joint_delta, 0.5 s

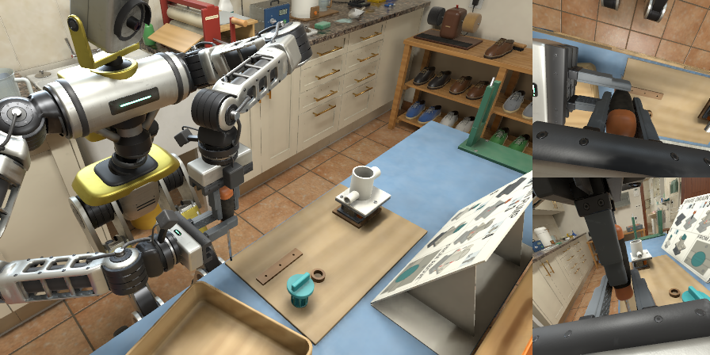R joints 47 45 -60 103 -39 41 -80, 423 -4 989, 0 100 -6, 100 0 1, 29. L joints 112 13 -101 90 111 -85 74, 422 -1 1013, 0 0 -100, -1 100 0, 31. Torso joints 380. Base. Camera 881 -318 1494, -59 55 -60, 69 73 -1

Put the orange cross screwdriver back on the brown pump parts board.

R500500500500500500500471 L507500507494507489497524 B500500500
